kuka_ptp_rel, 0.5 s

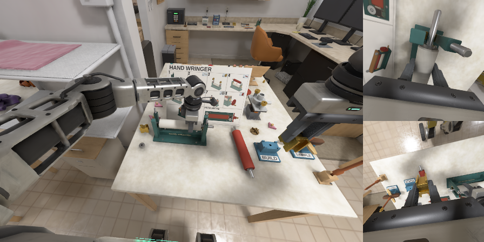R joints 130 68 -111 134 -68 92 -115, 298 -240 310, 1 0 -100, 1 100 0, 25. L joints 78 5 -95 66 81 -80 150, 492 -11 95, 0 0 -100, -100 3 0, 41. Torso joints 470. Base. Head 4 48. Camera 119 6 541, 67 5 -74, 7 -100 0

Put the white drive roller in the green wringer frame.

R: PTP_REL {A1 0.06, A2 -0.05, A3 0.05, A4 -0.07, A5 0.11, A6 0.07, A7 -0.01}
R: GRIP(14.2)
L: PTP_REL {A1 -1.77, A2 -0.61, A3 -1.04, A4 -1.73, A5 -0.88, A6 1.92, A7 -0.65}
L: GRIP(31.2)
